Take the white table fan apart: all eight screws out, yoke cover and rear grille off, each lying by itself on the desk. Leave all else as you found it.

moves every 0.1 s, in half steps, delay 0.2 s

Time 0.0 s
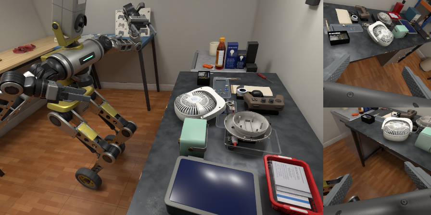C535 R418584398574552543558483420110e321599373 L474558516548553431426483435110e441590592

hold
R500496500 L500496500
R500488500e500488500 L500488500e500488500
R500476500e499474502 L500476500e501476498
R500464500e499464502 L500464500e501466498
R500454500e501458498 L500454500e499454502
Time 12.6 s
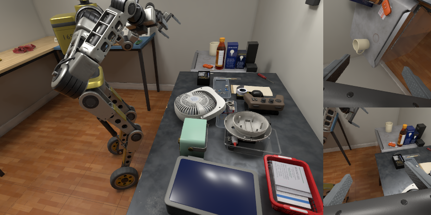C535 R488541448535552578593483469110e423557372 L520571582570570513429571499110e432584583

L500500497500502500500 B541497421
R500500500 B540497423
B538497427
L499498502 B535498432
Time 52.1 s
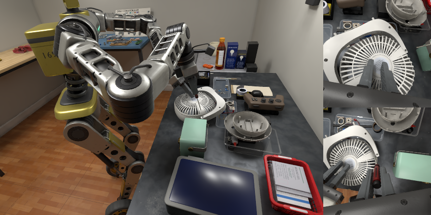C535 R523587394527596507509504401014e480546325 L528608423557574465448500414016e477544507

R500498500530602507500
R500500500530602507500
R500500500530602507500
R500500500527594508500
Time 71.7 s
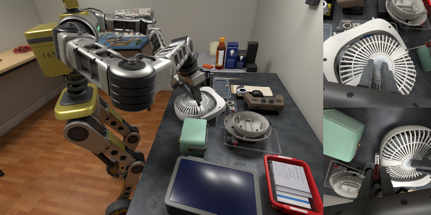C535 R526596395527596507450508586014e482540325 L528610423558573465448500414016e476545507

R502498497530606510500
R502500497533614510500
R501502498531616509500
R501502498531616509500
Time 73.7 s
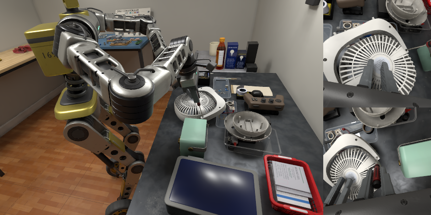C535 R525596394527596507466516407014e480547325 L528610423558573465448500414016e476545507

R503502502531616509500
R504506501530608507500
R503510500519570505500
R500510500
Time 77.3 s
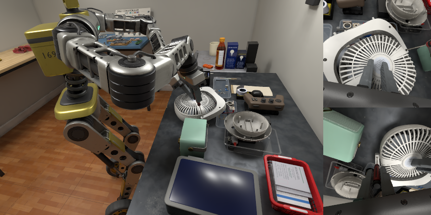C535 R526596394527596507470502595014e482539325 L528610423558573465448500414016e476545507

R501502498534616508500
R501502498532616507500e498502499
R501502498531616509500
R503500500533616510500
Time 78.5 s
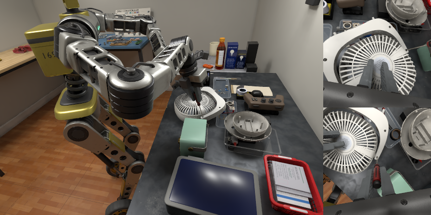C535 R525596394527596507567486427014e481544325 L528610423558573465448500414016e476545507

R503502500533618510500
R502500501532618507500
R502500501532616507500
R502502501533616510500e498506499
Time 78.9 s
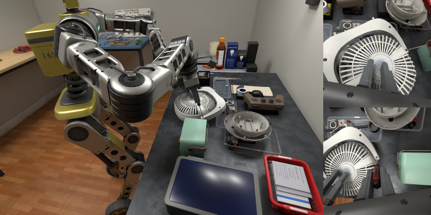C535 R526596394527596507487510401014e480546325 L528610423558573465448500414016e476545507

R502502501533616510500
R503502502531616509500
R502506501530608507500
R503510500519568505500
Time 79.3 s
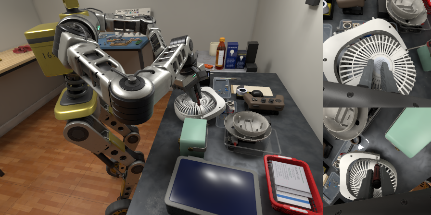C535 R525596395527596507418526450014e480548326 L528610423558573465448500414016e476545507

R501512498508526503500
hold
R500512500
hold
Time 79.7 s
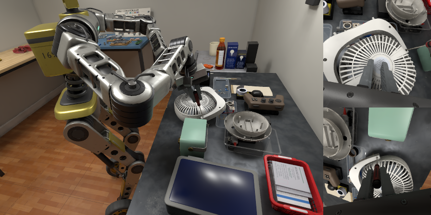C535 R526596395527596507404528491014e480550326 L528610423558573465448500414016e476545507

hold
R500512500486450499500
R500512500472402497500
R501512498468384496500e502484497
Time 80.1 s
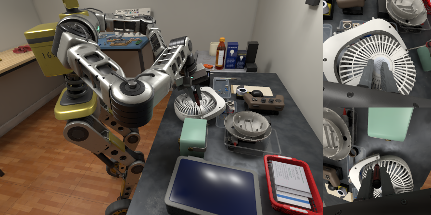C535 R525596395528596506405528487014e480551326 L528610423558573465448500414016e476545507

R500512497466382495500
R500512497468380493500
R501512498466380495500
R501512498466382495500
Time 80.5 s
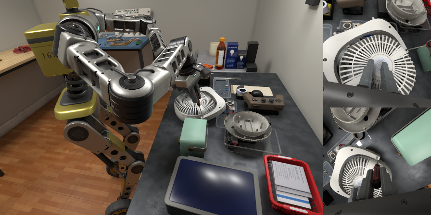C535 R525596395528596506449520416014e480548326 L528610423558573465448500414016e476545507

R501512498466382495500
R501512498466380495500
R501512498466380495500e501486496
R501512498466380495500
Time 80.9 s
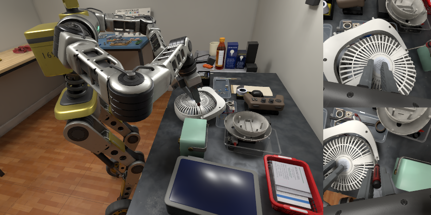C535 R525596394528596506532497405014e480546325 L528610423558573465448500414016e476545507

R501512498466380495500
R503512500466380495500
R503512500466380495500
R503510500466380495500
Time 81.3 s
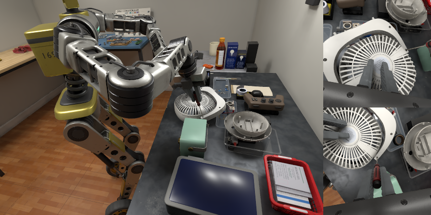C535 R525596394528596506591476466014e481543325 L528610423558573465448500414016e476545507

R503510500466380495500
R503512500466380495500e503488500
R502512501466382495500e504486501
R502512501466382495500
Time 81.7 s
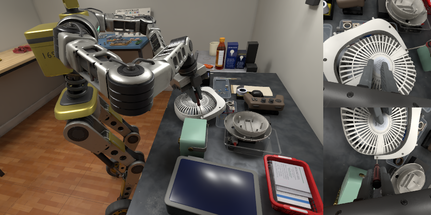C535 R526596394528596507581473552014e481542325 L528610423558573465448500414016e476545507

R502512501466380495500
R502512501466380495500
R500512500466380495500
R500510500466380495500
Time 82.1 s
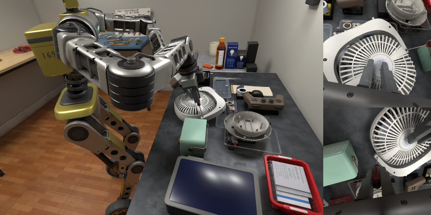C535 R526596394528596507511490599014e482539325 L528610423558573465448500414016e476545507

R500506500471396495500
R502502501493476500500
R503500500518562506500
R502498497530606510500e500498500
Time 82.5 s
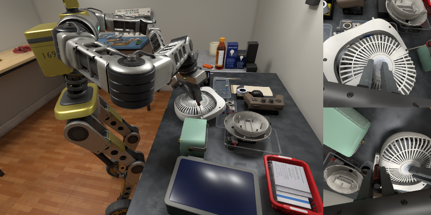C535 R526596395527596507441511580014e482538325 L528610423558573465448500414016e476545507

R502500497533614510500
R501500498531616509500
R501502498532616507500
R501502498532616507500
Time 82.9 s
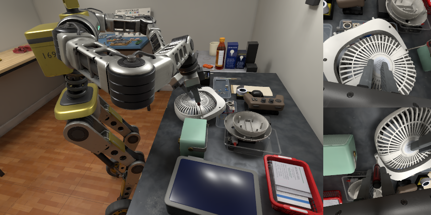C535 R526596394527596507512490599014e482539325 L528610423558573465448500414016e476545507

R501502498533616510500
R501502498533616510500
R500502500534616508500e497502498
R500502500532618507500
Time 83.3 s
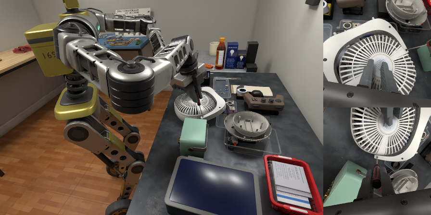C535 R526596394526596507582474550014e481541325 L528610423558573465448500414016e476545507

R500502500531618509500
R500502500533616510500
R503502500534616508500
R502502501532616507500
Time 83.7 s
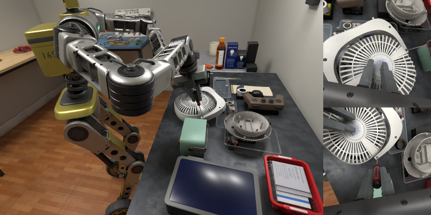C535 R525596394527596506590477464014e481542325 L528610423558573465448500414016e476545507

R500502500531616509500
R500502500533616510500e500506503
R502502501533616510500
R502500501531618509500
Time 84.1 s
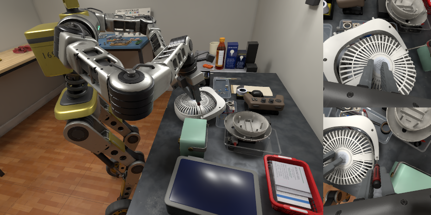C535 R525596394527596507531498405014e481545325 L528610423558573465448500414016e476545507

R502502501531618509500
R503502500532616507500
R503502500534616508500e499506502
R503502502533616510500
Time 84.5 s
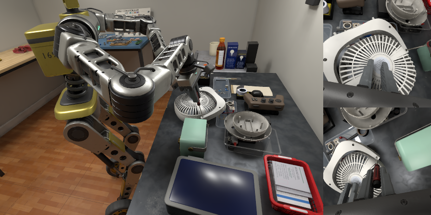C535 R525596394527596506447520417014e481547326 L528610423558573465448500414016e476545507

R504504501531608509500
R502510501519568505500
R500512500506526502500
R500512500
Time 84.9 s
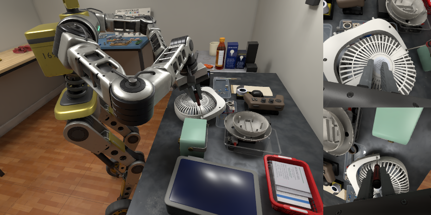C535 R526596395527596507405528486014e480549326 L528610423558573465448500414016e476545507

hold
hold
R501512498487450500500
R501512498474402495500
R498512499468384493500e501486498
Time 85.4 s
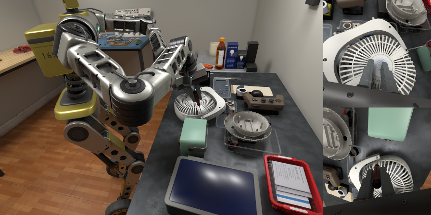C535 R525596395528596506405528491014e480550326 L528610423558573465448500414016e476545507

R500512500466382495500e504482498
R501512498466380495500e503486500
R501512498466380495500
R501512498466380495500
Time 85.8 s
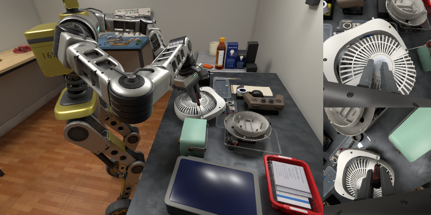C535 R525596395528596506440522423014e481547325 L528610423558573465448500414016e476545507

R501512498466380495500
R501512498468380493500
R501512498468380493500
R501512498466382495500
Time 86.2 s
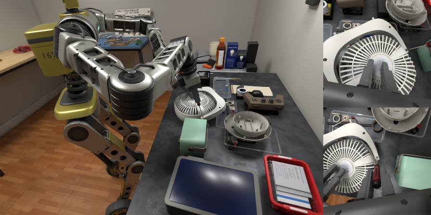C535 R525596394527596506522500402014e481545325 L528610423558573465448500414016e476545507

R503510500466382495500
R503510500466380495500e503488500
R503510500466380495500e503488500
R503510500466380495500e503488500
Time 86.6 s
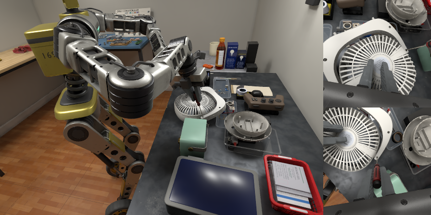C535 R525596394528596506586478455014e481543325 L528610423558573465448500414016e476545507

R503510500466380495500
R502512501468380493500
R502512501468380493500
R502512501466380495500
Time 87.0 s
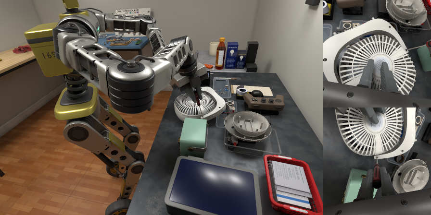C535 R526596394527596506587473542014e481541325 L528610423558573465448500414016e476545507

R502510501466380495500
R502512501466380495500
R502510501466380495500
R502508501466380495500e503488500
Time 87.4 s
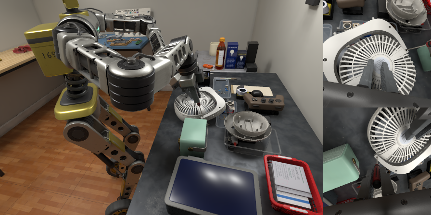C535 R526596394528596506521487597014e482539325 L528610423558573465448500414016e476545507

R500506500471396495500e505484504
R500502500493476500500
R501500498518562506500
R502498497531606509500
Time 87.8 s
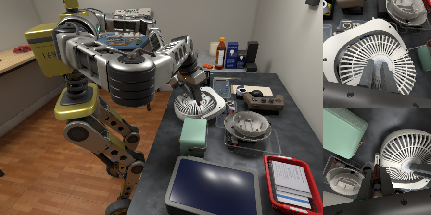C535 R526596395527596507443510582014e482537325 L528610423558573465448500414016e476545507

R502500497533614510500
R503500500531616509500
R503500500531616509500
R501502498532616507500
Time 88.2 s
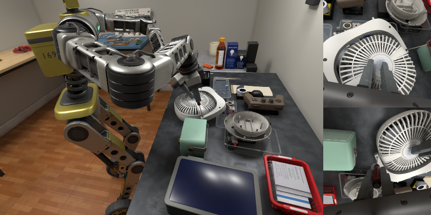C535 R526596394527596507502492600014e482538325 L528610423558573465448500414016e476545507

R501502498534616508500
R500502500534616508500e497504498
R501502498533616510500
R500502500531616509500
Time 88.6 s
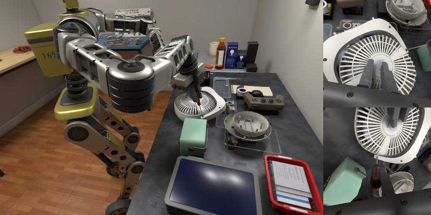C535 R526595394527596507576474560014e481541325 L528610423558573465448500414016e476545507

R500502500531618509500
R500502500534618508500
R500502500534616508500e497502498
R500502500531616509500
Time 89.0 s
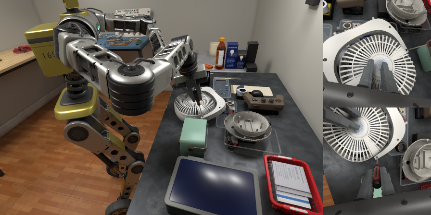C535 R526596394527596506594476474014e481542325 L528610423558573465448500414016e476545507

R502502501531616509500
R502502501533616510500
R502502501533616510500
R502502501531618509500
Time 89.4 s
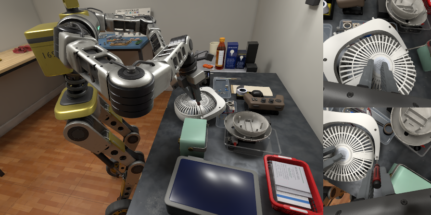C535 R525596394527596506540495409014e481544325 L528610423558573465448500414016e476545507

R502502501532618507500e498506499
R503502500532616507500
R503500500533616510500
R503502500533616510500
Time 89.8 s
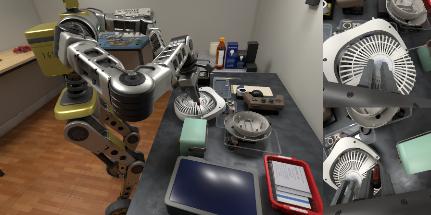C535 R525596395527596506457518412014e481546325 L528610423558573465448500414016e476545507

R502506501530608507500
R502510501519568505500
R502512501508526503500
R502512501
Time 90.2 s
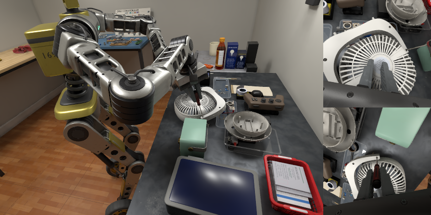C535 R525596395527596506406528479014e480548326 L528610423558573465448500414016e476545507

hold
hold
R502506501
R502500501
hold
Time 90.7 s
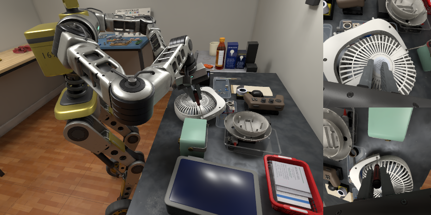C535 R525596395527596506404528491014e480549326 L528610423558573465448500414016e476545507

R503502500500490500500
R501508498488454496500
R498512499475414493500e501490498
R498512499468394493500e504484498
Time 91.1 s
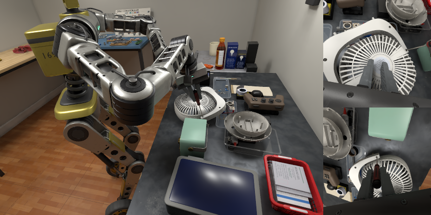C535 R526596395527596507405527488014e480549326 L528610423558573465448500414016e476545507

R500512497469396494500
R501512498481434498500
R501512498492474501500
hold
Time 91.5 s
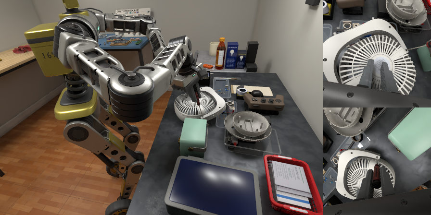C535 R525596395528596507437524426014e481546325 L528610423558573465448500414016e476545507

hold
R502506497
R502500497
R504500498
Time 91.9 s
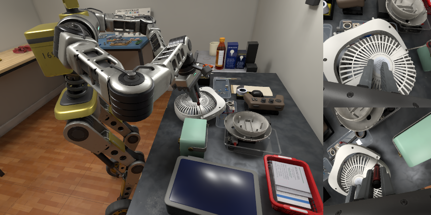C535 R525596395528596507446521419014e481546325 L528610423558573465448500414016e476545507

R504502498497494500500
R501508498487456498500
R498510499476414495500
R498510499470394493500
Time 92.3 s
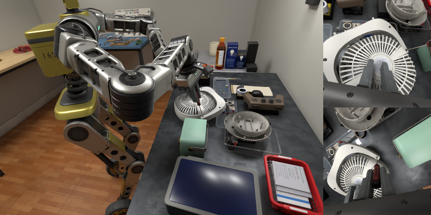C535 R525596395527596506450520416014e481546325 L528610423558573465448500414016e476545507

R501510498471396495500
R501510498481434498500
hold
R500510500499496502500
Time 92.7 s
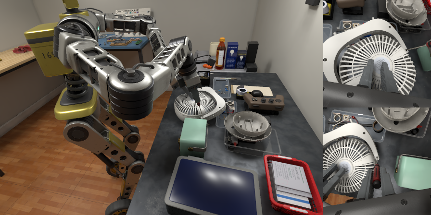C535 R525596394528596507513503401014e481545325 L528610423558573465448500414016e476545507

hold
R500510500498492503500
R501510498487456500500
R501512498477418497500
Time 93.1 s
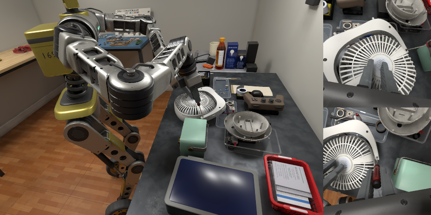C535 R525596394528596507523500403014e481544325 L528610423558573465448500414016e476545507

R501512498471398495500e501490498
R501510498471394495500e501488498
R503510500471394495500e501490498
R503510500469394494500
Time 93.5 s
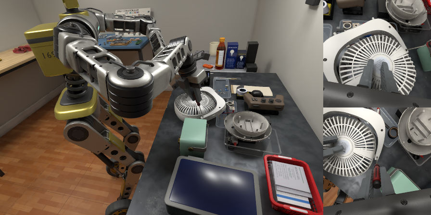C535 R525596394528596507574483434014e481543325 L528610423558573465448500414016e476545507

R503512500469392494500
R503510500469392494500
R503510500469392494500
R502510501469394494500
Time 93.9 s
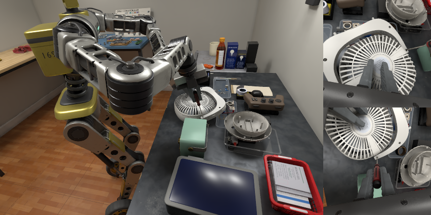C535 R526596394528596507595472510014e481541325 L528610423558573465448500414016e476545507

R502510501469394494500
R502510501469392494500
R502512501471392495500e503486500
R502512501471394495500e505488504
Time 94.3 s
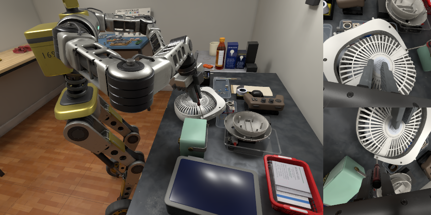C535 R526596394528596506557478579014e481540325 L528610423558573465448500414016e476545507

R502512501469394494500
R502510501469392494500
R502508501468392496500
R502506501472408497500
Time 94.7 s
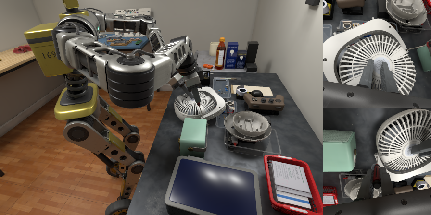C535 R526596394528596507483498599014e482538325 L528610423558573465448500414016e476545507

R501502498496484502500
R502498497520566507500
R502498497531608509500
R501500498531616509500e500502500
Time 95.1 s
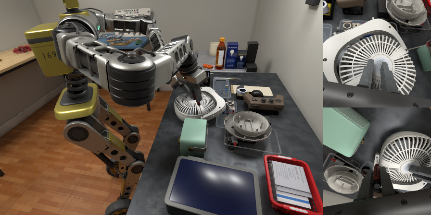C535 R526596394527596507451507587014e482537325 L528610423558573465448500414016e476545507

R501502498531616509500
R503500500532616507500
R501502498534616508500
R501502498533616510500
